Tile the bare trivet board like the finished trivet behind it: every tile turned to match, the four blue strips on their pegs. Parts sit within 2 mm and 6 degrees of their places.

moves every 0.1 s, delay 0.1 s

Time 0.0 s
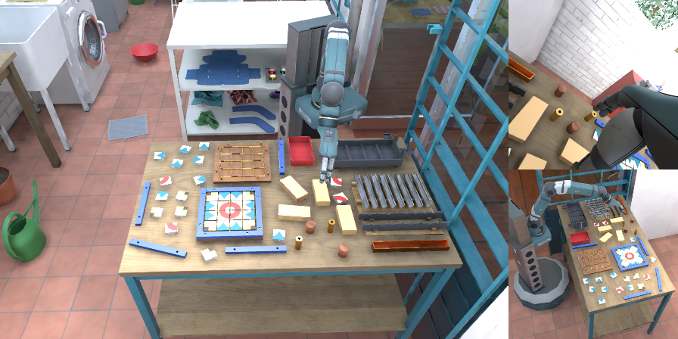C544 R562718481499600500483500401096t515488623i521606624m504606625e580658597

hold
Rm500498500
Ri498500500m500481499
Ri496500500m500456485
Ri495500500m501445462
Rm502458456
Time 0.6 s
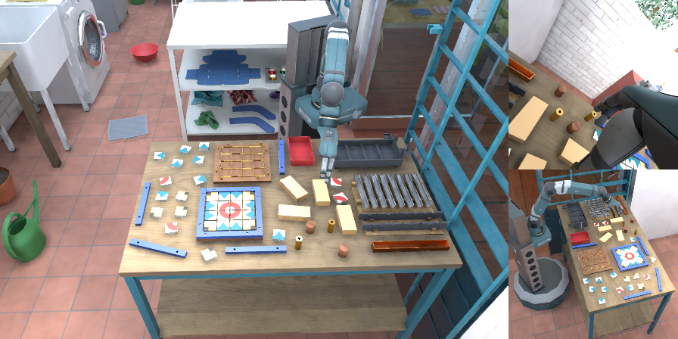C544 R562718481499600500483500401081t515488623i518606624m504562610e580658597

Ri498500500m502481468
Rm501495486
Rm501499494
Rt500501500i499499500m500500496
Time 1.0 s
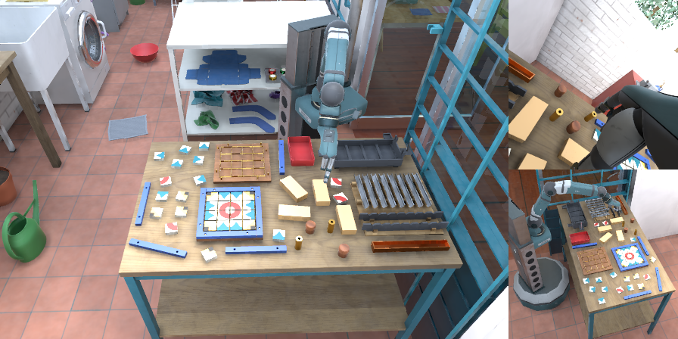C544 R562718481499600500483500401072t515488623i516605624m506543578e580658597

R491500503500503499500t500511501i499489501m500500497
R476499507499507499500t500514501
R459503512499511498500t500515501i500486501m500500499
R447509516499514497500t500513500i500487500
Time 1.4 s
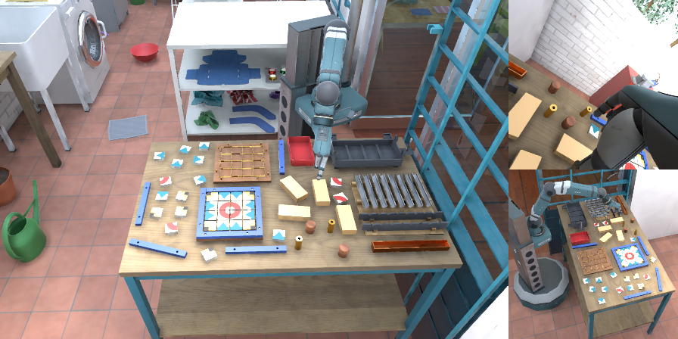C544 R553718483501600499474500403052t515501624i515593625m506543575e578657598

R441514517499516497500t500505501i501494501m500500499
R439517518498516497500t500515500i501485500m500500497
R438518518498516497500t500506500i500495500m500500499
R438520519498516497500t501515498i501486498m500500498
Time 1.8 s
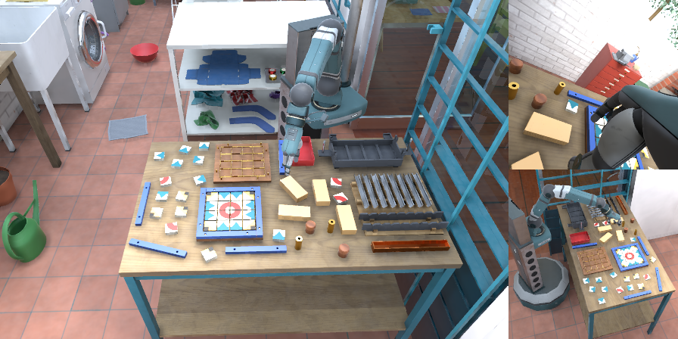C544 R529725490506600496452499412032t515514625i516578626m506543572e571658599

R438520519498516498500t500496500i500505500m500500502
R439520519498516498500
R439521519498515498500t499492500
R439522519497515498500
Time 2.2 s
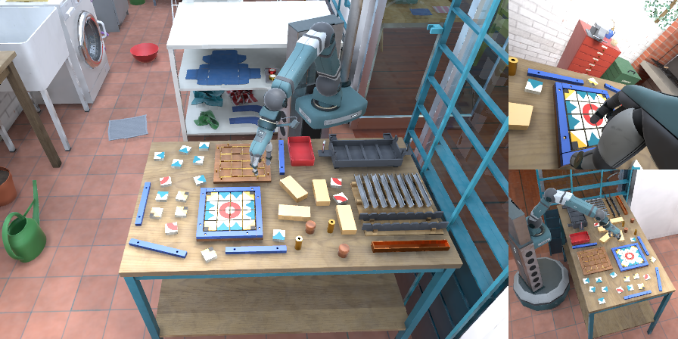C544 R507732496509599492435500424035t515512625i516582626m506543574e565660598

R440522519497515498500
R440522519497515498500
R440524519497514498500
R441525519497514498500
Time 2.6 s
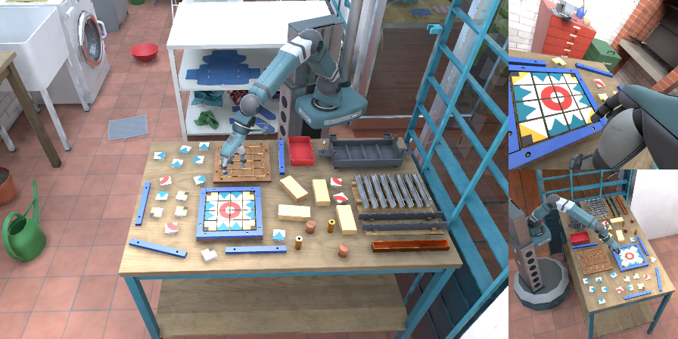C544 R482742503510599486420500440038t515511624i516583626m506543574e554665595

R442525519497513498500
R443526518497512499500
R451526516497510499500
R463524513498508499500
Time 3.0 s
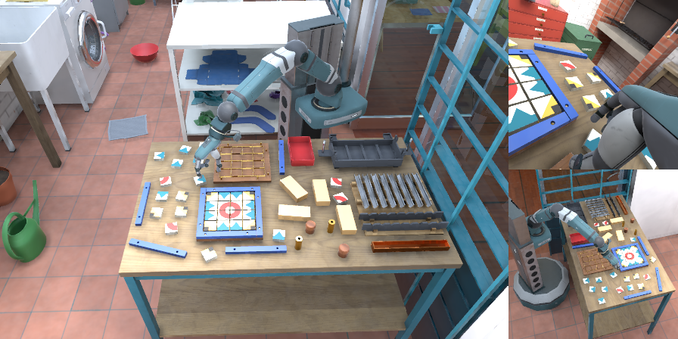C544 R456754510510598480409500458038t515511624i516583626m506543574e539677592

R477516508499505500500
R490508504
hold
hold
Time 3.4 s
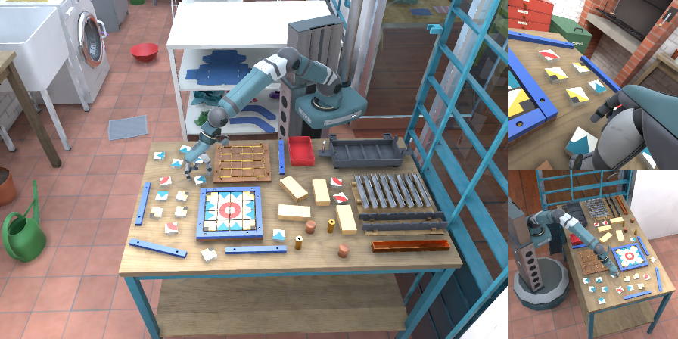C544 R450759512509597479408500462038t515511624i516583626m506543574e535681592

Rt500502500
R500505501t500506500i499496499
R500509501
R500511501t500505500i500495500
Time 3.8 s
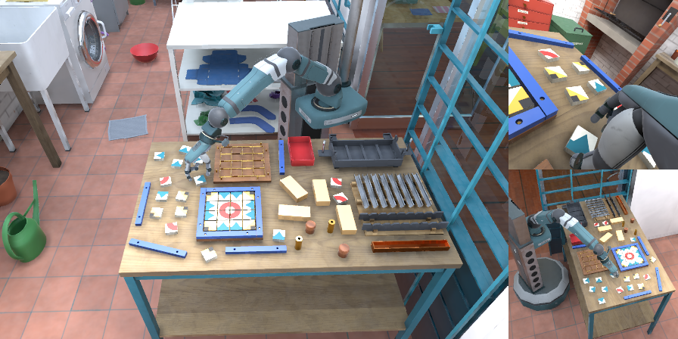C544 R450761513509597479408500462032t515515624i515580625m506543574e535682592

R500509500t500503500i500495500
R500507500t500503500i500495500
R500504500t500503500i500495500
R500502500t500503500i500496500
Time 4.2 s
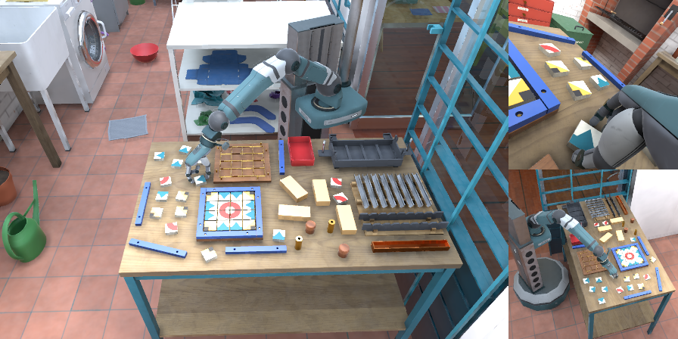C544 R450764513509597479408500462026t515518624i515575625m506543574e534682591

Rt500504500i500496500
Rt500504500i500496500
R500500500499501500500t500501500i500499500
R500500502493509498500t501504499i501495499m500500498
R500501503485517496500t501506499i501494499m500500497
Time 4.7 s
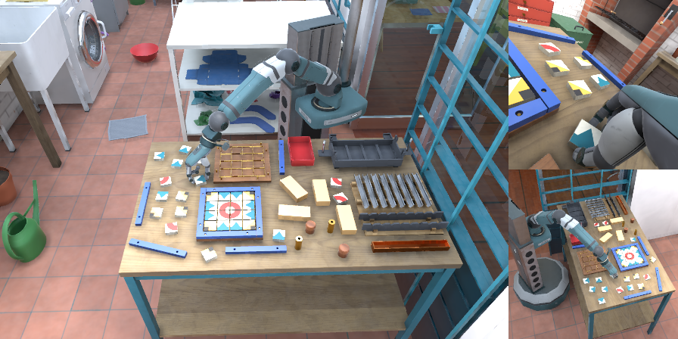C544 R450764513509597477407500463023t515520624i515572625m506543574e535682592

R501501504480521496500t501507499i501493499m500500497
R501502504477522496500m500500497
R502502504475521498500t500506499m500500497
R502504505473518499500m500500497
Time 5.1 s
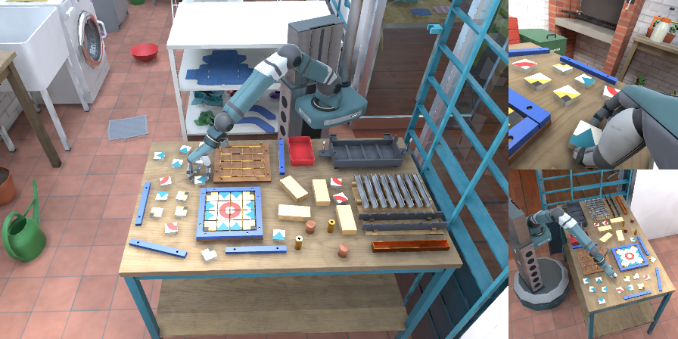C544 R450764513503585447400500493022t515521624i516572625m506544570e537678594

R502504504474515501500m500500497
R502504503476512502500
R501502502485507502500m500500497
R501498501
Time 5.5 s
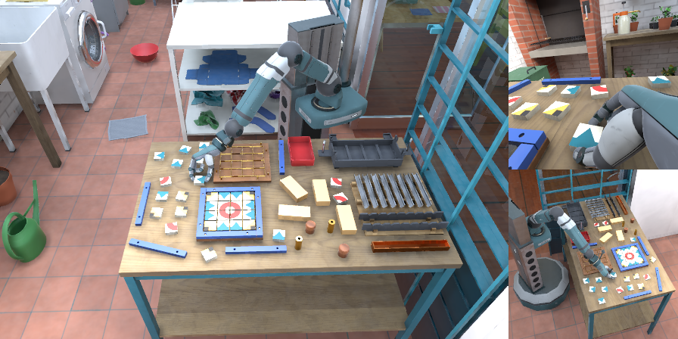C544 R450765514489561421401500514022t515521624i516572625m506544567e537677595

R505485503500500500500
R513472506501499500500
R530470515503498500500
R546475524505496499500
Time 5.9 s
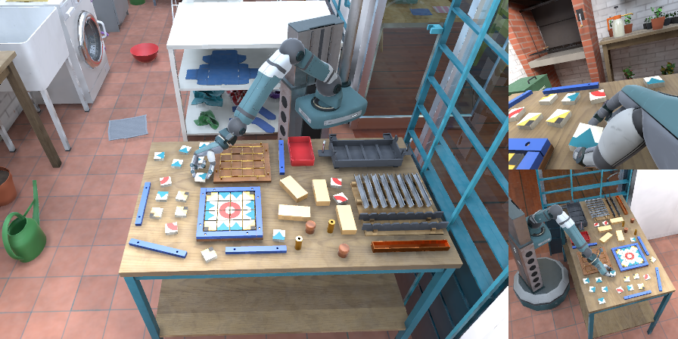C544 R453759515489560421401500514022t515521624i516572625m506544565e540673597

R555483528506496499500
R557489529506495499500
R558495529506495500500
R559498529506494500500
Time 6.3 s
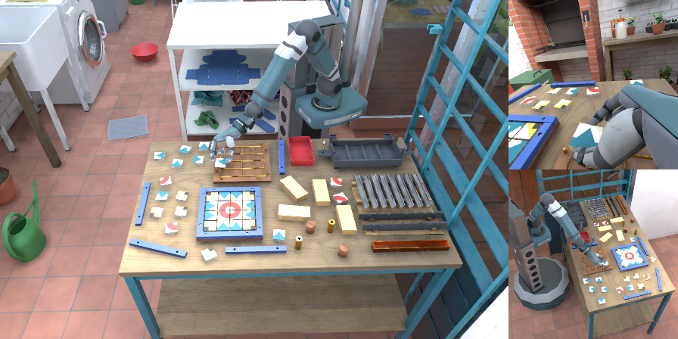C544 R476751528494566425400499508022t515521624i516572625m506544565e559657611

R559502529506494499500
R556505527506494499500
R546510522505494499500
R534512515504496499500
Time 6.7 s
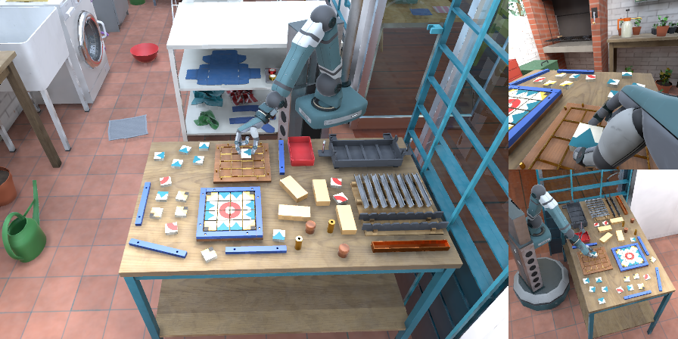C544 R500752541500571430400499500022t515521624i516572625m506544565e572651621

R518509507503497499500
hold
hold
hold
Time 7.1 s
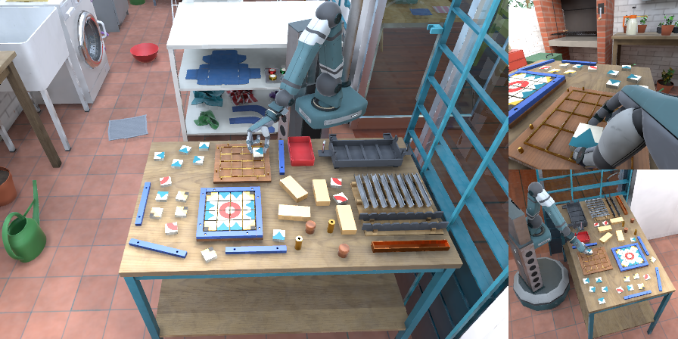C544 R506755544502574432400500496022t515521624i516572625m506544565e574650622

R501500500
hold
R501501501497501500500
R501504502494503501500
